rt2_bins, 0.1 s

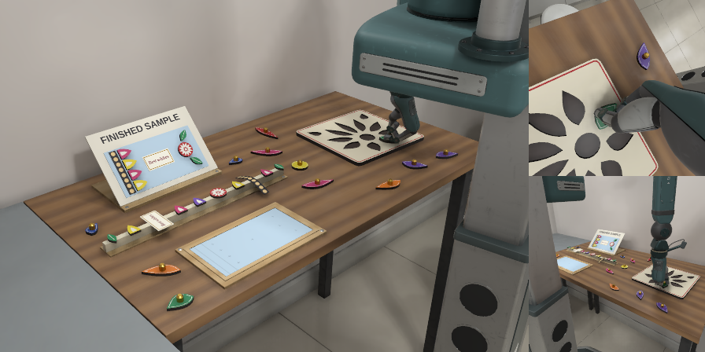R 292 -346 24, 60 2 -80, -80 -3 -60, 0, tips 46 46 119, 20 46 119, 5 40 64. Base. Camera -256 961 671, 51 -72 -48, -82 -58 0

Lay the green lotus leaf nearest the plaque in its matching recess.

0 128 129 127 128 128 129 255 128 128 128 128 128 128 128 128 128 128 128 128
